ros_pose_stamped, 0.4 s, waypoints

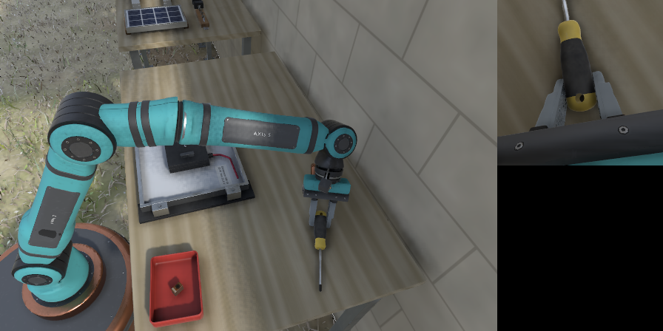R 726 -487 6, -35 -37 -86, -73 69 0, 32. Camera 293 -721 734, 41 52 -75, 80 -60 3
pose: {position: {x: 0.7258, y: -0.4869, z: 0.0064}, orientation: {x: 0.381, y: -0.886, z: 0.105, w: 0.243}}
gripper: {position: 0.0317}

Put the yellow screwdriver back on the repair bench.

pose: {position: {x: 0.7263, y: -0.4862, z: 0.0021}, orientation: {x: 0.382, y: -0.888, z: 0.101, w: 0.235}}
gripper: {position: 0.0599}
